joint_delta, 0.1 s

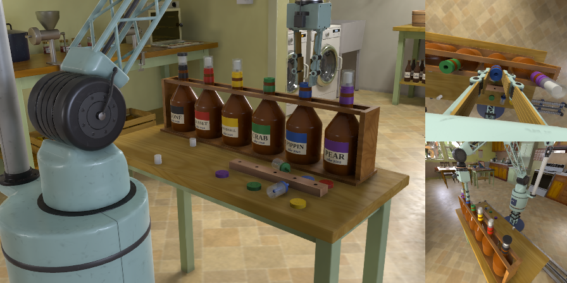R joints -2 39 83 0 58 1, 895 34 301, 0 1 -100, 1 -100 -1, 37. Torso joints 148. Camera -403 -779 586, 68 66 -32, 69 -73 -3

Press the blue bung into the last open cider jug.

R498499501494499505515
